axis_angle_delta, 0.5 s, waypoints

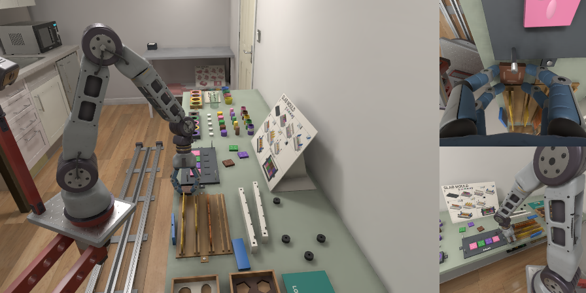R 521 -299 21, -25 -12 -96, 43 -90 0, 42, tips 18 -29 146, 18 29 147, -18 23 146, -18 -23 146. Base. Camera -228 -739 708, 80 32 -50, 36 -93 -1

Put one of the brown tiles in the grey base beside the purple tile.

position: 0.0 0.0 0.0; gripper: 5.4; thumb: 0.0 -0.6 0.0; index: 0.0 0.7 0.0; middle: 0.0 0.9 0.0; ring: 0.0 -1.3 0.1
base: 0.0 0.0 0.0
